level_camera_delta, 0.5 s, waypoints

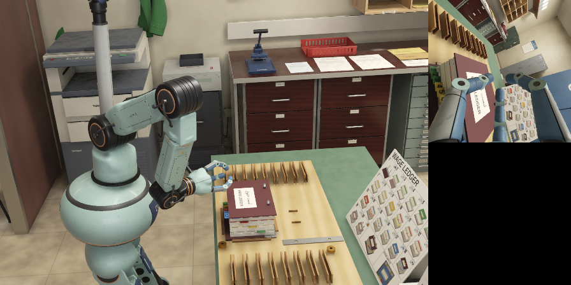R -9 853 1510, 76 13 64, 59 -55 -59, 26, tips 0 -21 147, 17 11 146, -18 11 147. Base. Camera 1058, -2 44 90, 100 5 0

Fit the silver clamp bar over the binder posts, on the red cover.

R502496500500500500500t500500499i500500500m500500500 B500500500
